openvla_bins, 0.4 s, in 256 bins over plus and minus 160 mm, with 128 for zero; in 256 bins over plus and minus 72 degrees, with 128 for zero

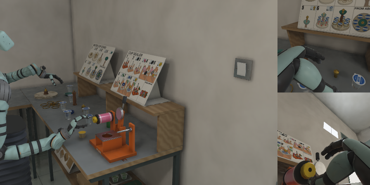R -303 166 1560, 85 -14 51, 22 -79 -58, 54, tips 12 6 104, 18 73 105, 3 73 105. L -596 -68 2016, 67 74 -2, -31 26 -92, 76, tips 13 5 104, 18 -83 106, 3 -84 105. Base. Camera 731, 0 -96 -27

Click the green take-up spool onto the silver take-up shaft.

127 127 134 126 125 129 183 128 127 128 128 130 128 128 129 128 128 128 128 128 128 128 242 128 128 128 128 128 128 128 128 128 128 128 128
